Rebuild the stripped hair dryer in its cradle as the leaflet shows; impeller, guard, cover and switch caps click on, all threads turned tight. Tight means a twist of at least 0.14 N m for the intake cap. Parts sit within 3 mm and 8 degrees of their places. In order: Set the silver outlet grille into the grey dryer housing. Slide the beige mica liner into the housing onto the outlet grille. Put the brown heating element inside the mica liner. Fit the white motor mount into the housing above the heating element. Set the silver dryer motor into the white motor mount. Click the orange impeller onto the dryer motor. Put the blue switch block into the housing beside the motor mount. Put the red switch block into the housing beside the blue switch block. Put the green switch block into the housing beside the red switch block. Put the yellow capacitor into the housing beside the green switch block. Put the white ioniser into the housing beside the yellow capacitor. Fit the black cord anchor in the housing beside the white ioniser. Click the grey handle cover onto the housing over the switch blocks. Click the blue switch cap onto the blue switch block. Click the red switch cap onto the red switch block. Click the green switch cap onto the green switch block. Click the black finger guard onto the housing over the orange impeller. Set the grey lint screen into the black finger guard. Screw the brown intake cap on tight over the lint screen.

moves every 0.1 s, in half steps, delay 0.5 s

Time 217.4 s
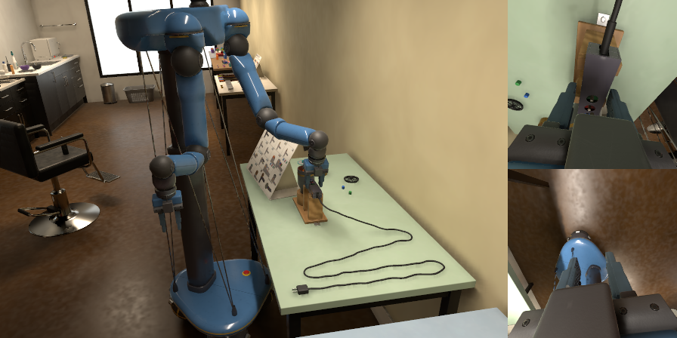C524 R421678534500600500403500477040e437639609 L555685619496596526401500486048e509623668

E436491
E405487
E386485
E384485
E399487
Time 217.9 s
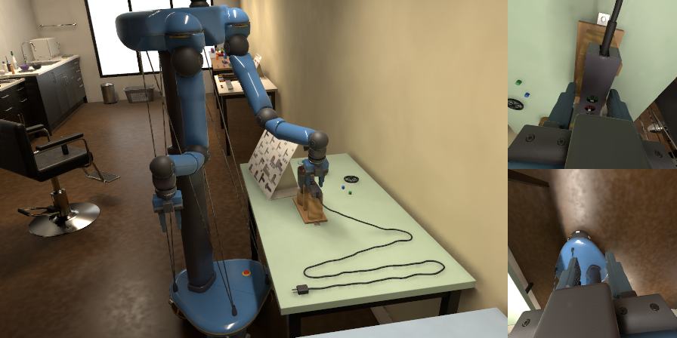C524 R421678534500600500403500477040e437639609 L554685619496596526401500486048e509623668

E430491
hold
hold
hold
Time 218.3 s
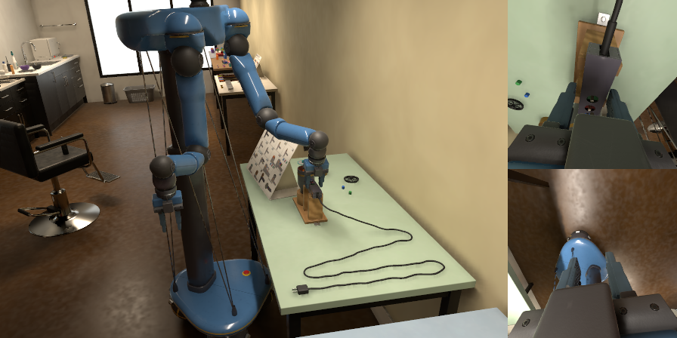C524 R421678534500600500403500477040e437639609 L555686619496596526401500486048e509623668

hold
hold
hold
L500496500
